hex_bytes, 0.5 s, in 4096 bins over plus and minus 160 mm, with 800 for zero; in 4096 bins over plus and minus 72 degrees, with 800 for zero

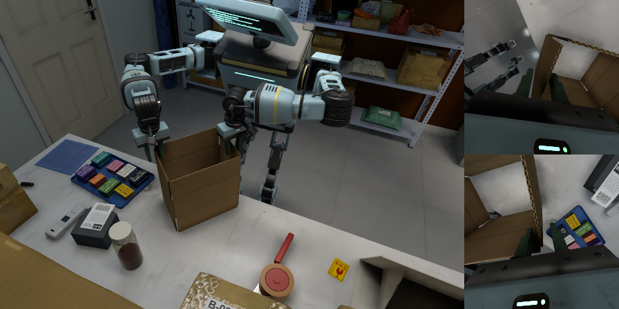R -256 717 782, 0 100 -1, -87 0 -49, 34. L 20 716 822, -1 100 0, -86 -1 -51, 34. Base. Camera 1729, 2 67 74, 100 -2 0

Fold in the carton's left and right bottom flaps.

84F5F37428CD80B83B63F5F29D375E65C7F985D780800800800
